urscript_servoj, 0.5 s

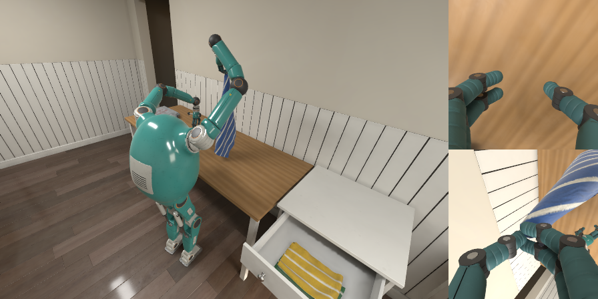R joints 136 48 -61 72 88 -102 -113, 485 -67 1465, 70 9 -71, -71 21 -67, 0, tips 0 -4 144, 12 5 146, -12 2 145. L joints 108 56 -115 78 -63 64 48, 546 258 943, 2 -1 -100, 96 26 1, 49, tips 0 34 145, 12 -32 147, -12 -33 147. Torso joints 487. Base. Camera -637 -774 1666, 73 45 -52, 55 -83 5
servoj([2.3790, 0.8339, -1.0628, 1.2639, 1.5313, -1.7734, -1.9752]) # right
rq_move(255) # right
set_thumb([0.000, -0.004, 0.144]) # right
set_index([0.012, 0.005, 0.146]) # right
set_middle([-0.012, 0.002, 0.145]) # right
servoj([1.8809, 0.9723, -2.0041, 1.3601, -1.0922, 1.1126, 0.8372]) # left
rq_move(156) # left
set_thumb([0.000, 0.034, 0.145]) # left
set_index([0.012, -0.032, 0.147]) # left
set_middle([-0.012, -0.033, 0.147]) # left
set_torso([0.487])
set_base([0.000, 0.000, 0.0000])

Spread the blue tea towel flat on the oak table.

set_thumb([0.000, 0.004, 0.139]) # right
set_index([0.012, -0.003, 0.142]) # right
set_middle([-0.012, -0.004, 0.142]) # right
rq_move(155) # left
set_middle([-0.012, -0.034, 0.147]) # left
